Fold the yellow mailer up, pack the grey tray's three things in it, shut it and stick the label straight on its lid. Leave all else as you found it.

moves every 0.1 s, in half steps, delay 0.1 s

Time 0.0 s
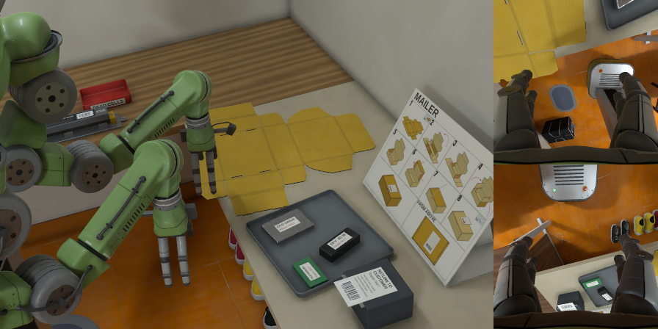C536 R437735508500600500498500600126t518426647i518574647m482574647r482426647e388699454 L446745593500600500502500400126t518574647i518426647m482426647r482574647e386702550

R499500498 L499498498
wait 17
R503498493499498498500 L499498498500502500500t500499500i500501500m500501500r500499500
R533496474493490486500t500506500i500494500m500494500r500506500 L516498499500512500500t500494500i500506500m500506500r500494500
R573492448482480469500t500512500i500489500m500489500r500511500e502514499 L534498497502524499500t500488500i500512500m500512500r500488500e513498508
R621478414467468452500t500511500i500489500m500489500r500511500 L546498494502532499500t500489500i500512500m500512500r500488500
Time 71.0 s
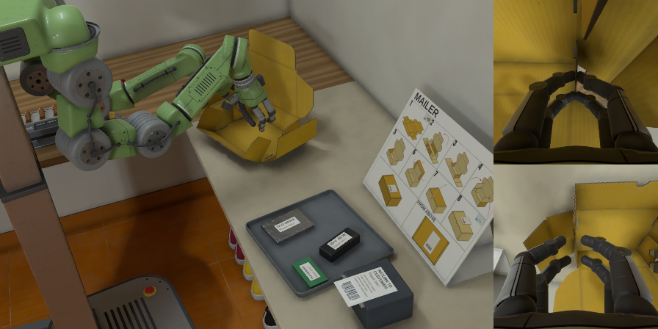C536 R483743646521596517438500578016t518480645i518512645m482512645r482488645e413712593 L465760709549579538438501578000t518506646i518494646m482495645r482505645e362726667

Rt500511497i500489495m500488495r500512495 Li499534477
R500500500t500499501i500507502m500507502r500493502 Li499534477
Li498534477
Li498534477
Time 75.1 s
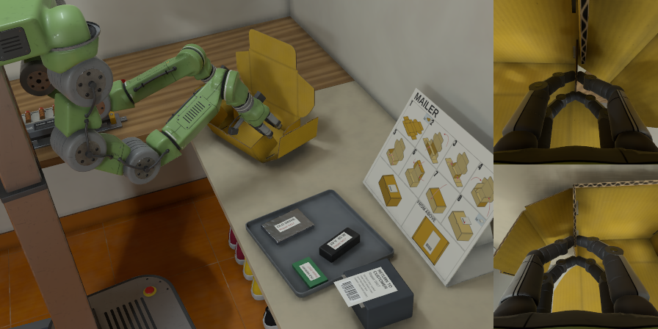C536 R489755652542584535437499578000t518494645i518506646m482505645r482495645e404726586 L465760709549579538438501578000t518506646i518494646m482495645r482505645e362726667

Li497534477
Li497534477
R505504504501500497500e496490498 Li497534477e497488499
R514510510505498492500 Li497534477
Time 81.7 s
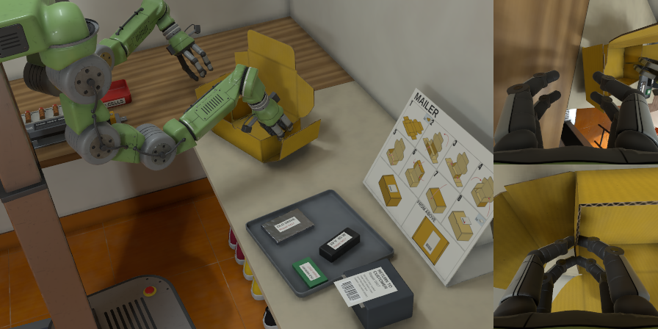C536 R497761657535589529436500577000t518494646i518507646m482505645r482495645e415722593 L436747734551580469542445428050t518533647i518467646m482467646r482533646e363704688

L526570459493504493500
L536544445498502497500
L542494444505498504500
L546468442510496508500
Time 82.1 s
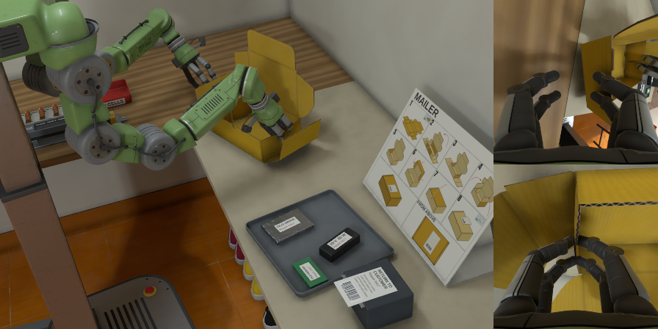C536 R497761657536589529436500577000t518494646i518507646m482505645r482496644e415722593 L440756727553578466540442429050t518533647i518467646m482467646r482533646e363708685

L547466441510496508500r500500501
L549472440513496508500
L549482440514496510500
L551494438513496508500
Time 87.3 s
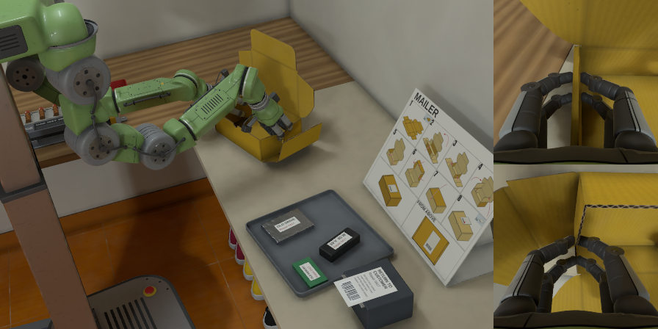C536 R497761657536589530436500577000t519494646i518507646m482506646r482495645e415721593 L466767709562563547560500420004t518511642i518491641m482491640r482514643e353723664

L499548510
L498554508
L498558508t500488494r500476487
R502514499
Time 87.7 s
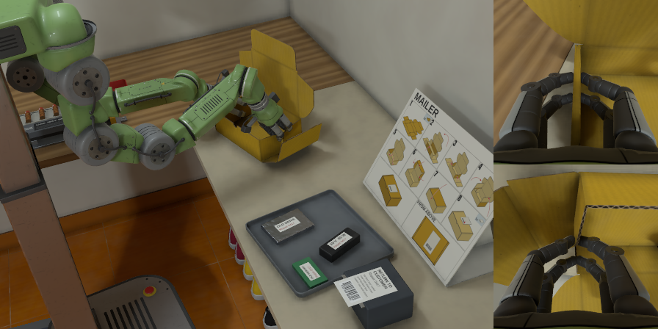C536 R497761657536589530436500577000t519494646i518507646m482506646r482495645e415721594 L467768710561564547560500420003t518510641i518492640m482491640r482510641e354723665

hold
hold
L498556511501496502500t500490496i500517492m500518492r500481490
L496558512504496502500t500495498i500511496m500512496r500487494
L494564513t500497500i500507498m500508498r500491497
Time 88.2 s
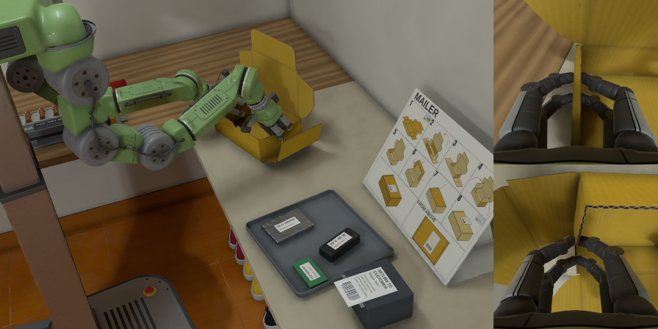C536 R497761657536589530436500577000t519494646i518507646m482506646r482495645e415722594 L467768710561564547561500421003t519511641i518492640m482491640r482510641e355723665

L495570515502496503500t500499501i500504500m500505500r500493498
L495572515t500501501i500502500m500503500r500495499
L495570515t500501501i500502500m500502500r500497500
R506506506500500500500 L503504505502500499500
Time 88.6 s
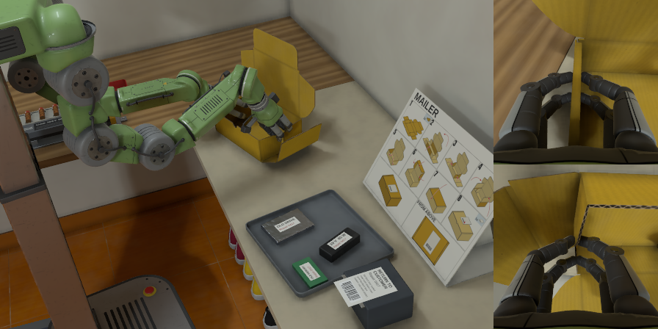C536 R496761656536589530436500577000t519494646i518507646m482505645r482496644e415722593 L467770709558567546561501421006t519513643i518490642m482490642r482511642e357723665

hold
Lt500494499i500509498m500509498r500490497
hold
hold
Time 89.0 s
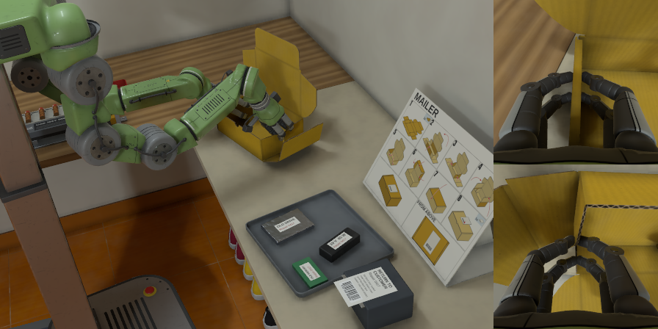C536 R498761657536588530437500577000t519493646i518507646m482506646r482496644e415722593 L468770710557568545561501421006t519512644i518491643m482490643r482511643e356723665

R496506498498500501500t500506498i500490496m500491496r500508497 L498508504t500488495i500517492m500517492r500481491
R499504498499502503500t500501500i500499500m500499500r500501500 L498514504t500480490i500527484m500527483r500471483
R499494498501514509500t500499500i500501500m500502500r500499500 L496520505t500480489i500527483m500528482r500471482
R498482497504526514500t500499500i500502500m500502500r500498500 L495526508i500527483m500528483r500471483
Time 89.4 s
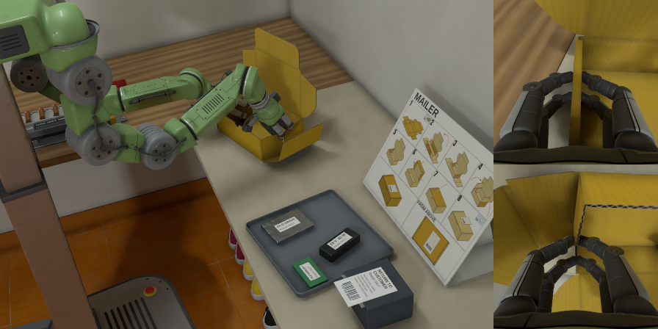C536 R498761657535589529438499578000t519492647i518508647m482507646r482496645e416721594 L468770710558568545561501421003t519511644i518492643m482491643r482510643e357723665

R499472498505532516500t500498499i500502499m500502499r500498499
R499470498505534518500t500498499i500502499m500502499r500497499 L494526506
R500472500505534518500t500491500i500508500m500508500r500490501
R500472500505534518500t500486501i500514501m500514501r500484502
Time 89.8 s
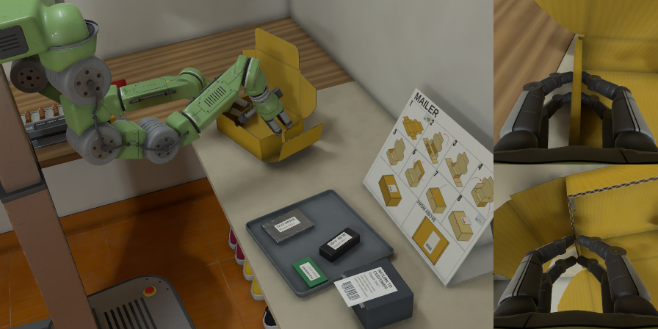C536 R497755656531592525459489590005t519490646i518510646m482510645r482493644e419716596 L468770710558568545561500421003t519511644i518492643m482491643r482510643e357723665

R501474497505534518500t500482501i500518501m500518501r500480502
R502472496505534518500t500484500i500517500m500518501r500481501
R502472496505534518500
R504472495504534517500m500507500
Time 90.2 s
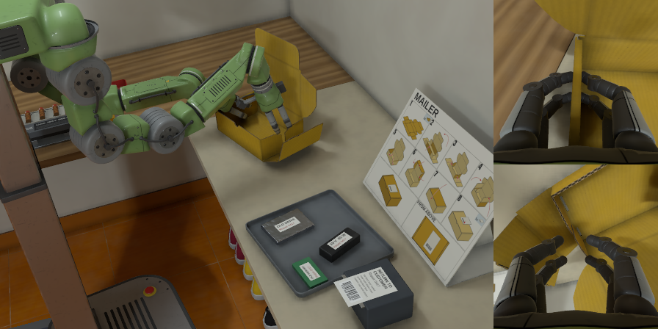C536 R497750655525594522481482597038t519472647i518526647m482526647r482474646e422712598 L468770710558568545561500421003t519511644i518492643m482491643r482510643e357723665

R503474493504532517500i500503500
R503476493505532518500
R506476494506534517500
R508478490505536518500
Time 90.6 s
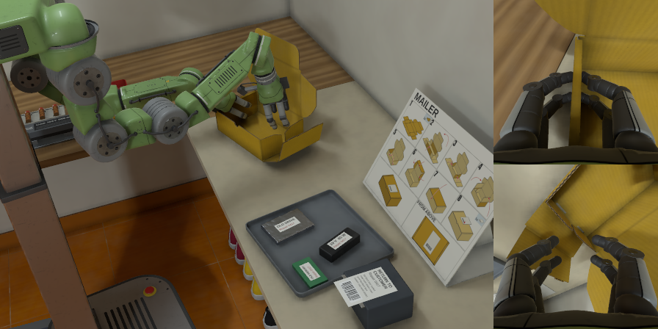C536 R497744654518596520507478597049t519468646i518533647m482533647r482468646e425706599 L468770710558568545561500421003t519511644i518492643m482491643r482510643e357723665

R512476482506544524500
R519472474510556530500
R528474465510568534500
R531480460511576538500
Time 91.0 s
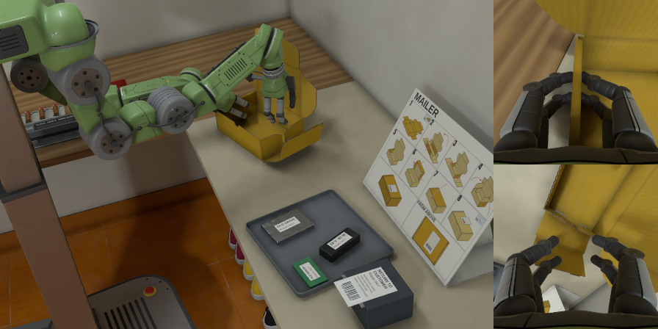C536 R500738649506597522549478584049t519467646i518533647m482533647r482467646e433695598 L468770710558568545561500421003t519511644i518492643m482491643r482510643e357723665

R534490461511580543500
R536500460510580544500
R537510462507580543500e548480478 Le489508498
R536518464507580543500e547502477 Le489506498
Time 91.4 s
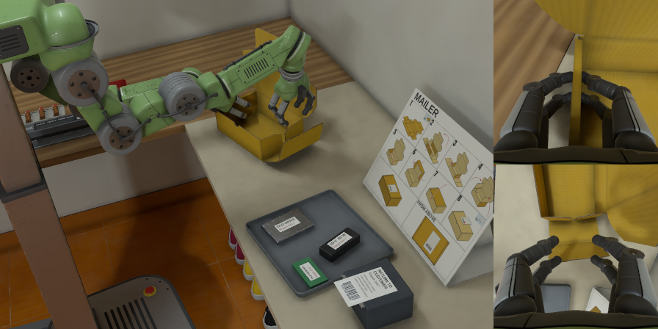C536 R507736640491595530591496541049t519467646i518533647m482533647r482467646e443687594 L468770710558568545561500421003t519511643i518492643m482491643r482510643e357722665

R538524463507580543500e545512473 Le489506498
R538528463507580543500e542512470 Le489506498
R536530464505580544500
R535530465505580544500
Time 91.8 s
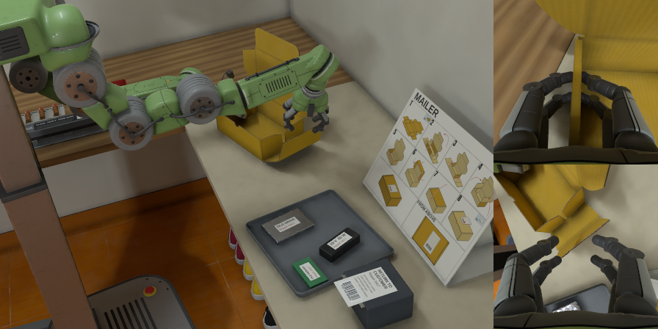C536 R514742633481589542595527485049t519467646i518533647m482533647r482467646e452688588 L468770710558568545561500421003t519511643i518492643m482491643r482510643e357721665

R533528467506580542500
R528526470505574540500
R517516482502546525500
hold
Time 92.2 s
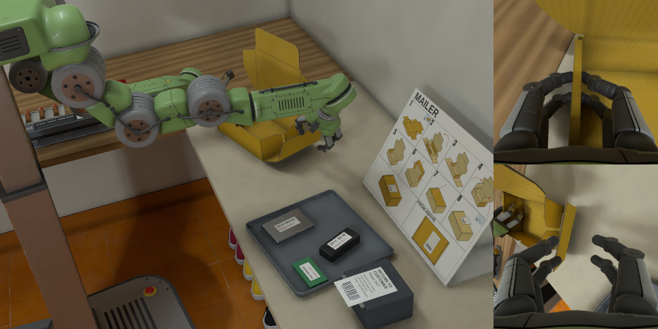C536 R520747627482581555565552445049t519467646i518533647m482533647r482467646e456686582 L468770710558568545561500421003t519511643i518492643m482491643r482510643e357721665

R499502503500502500500 L493526507
R499500503
hold
R501504502
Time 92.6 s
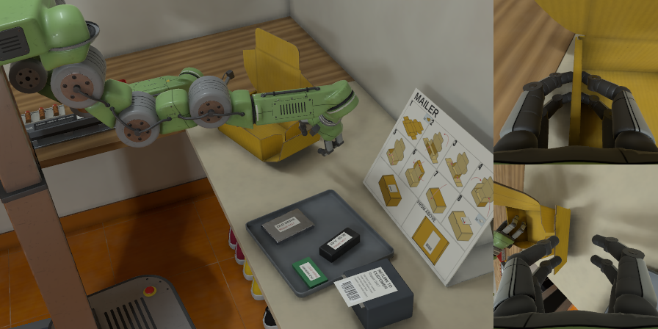C536 R521747626483580557559555440050t519467646i518533647m482533647r482467646e457686581 L468770710558568545561500421003t519511643i518492643m482491643r482510643e357721665

R507532500502500499500e506526498 Le489510498
R510558501504498499500
R493564522507498500500
R473548546507498503500
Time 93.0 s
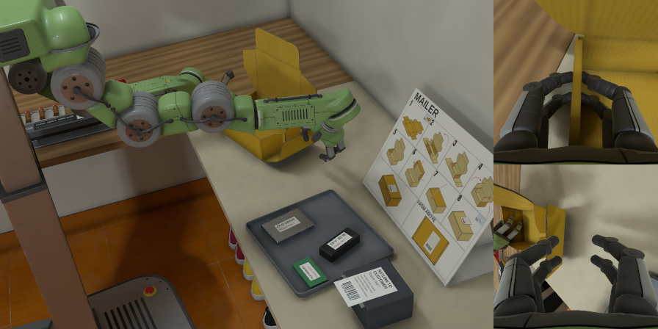C536 R522755626482579558559556442050t519467646i518533647m482533647r482467646e459691582 L468770710558568545561500421003t519511643i518492643m482491643r482510643e357721665

R459516555501500502500
R463478553496502498500
R463460550494502494500
R465460549494502494500
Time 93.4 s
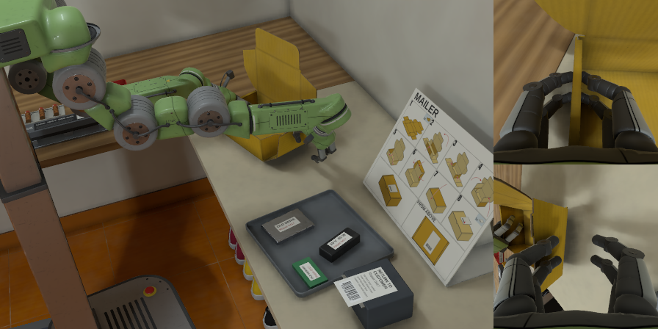C536 R516757635482579559559557443050t519467646i518533647m482533647r482467646e453694585 L468770710558568545561500421003t519511643i518492643m482491643r482510643e357721665

R464464552492502495500
R464470555491502494500
R462478558488502493500r500499500
R460488559487504492500
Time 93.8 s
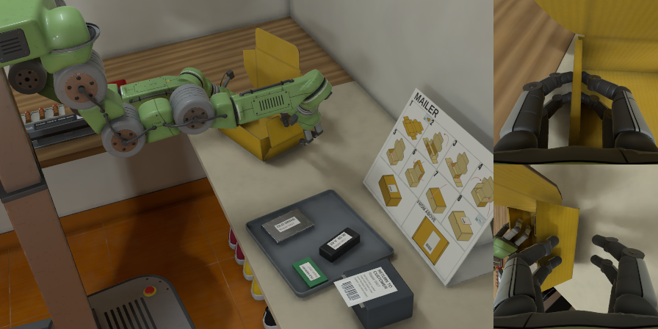C536 R509750645487583555561550438050t519467646i518533647m482533647r482468646e443694590 L468770710558568545561500421003t519511643i518492643m482491643r482510643e357721665

R458498561492504491500
R461506557495502492500r500498501
R469518544496502491500
R478528529498502489500r500497501
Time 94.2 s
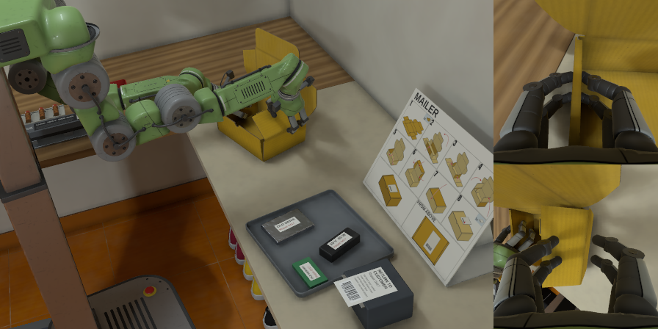C536 R500749657494587549562542434050t519467646i518533647m482533647r482468646e434696595 L468770710558568545561500421003t519511643i518492643m482491643r482510643e357721665

R485534517499502484500
R490536511498504482500
R498540511497506478500
R504544514499508472500t500502500i500498500m500498500r500503500
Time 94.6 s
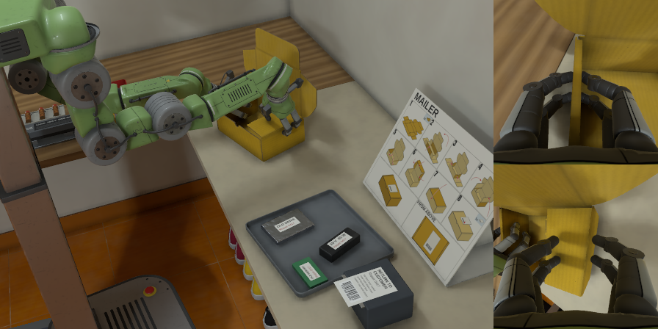C536 R497756662506588548565533431050t519467646i518533647m482533647r482465647e425703594 L468770710558568545561500421003t519511643i518492643m482491643r482510643e357721665

R509540513496512464500t500503499i500495499m500495499r500506499
R510532512490516459500t500506499i500491498m500490498r500511498
R512524511492518458500m500492498
R513522508495518460500t500505500i500492499m500492499r500509499
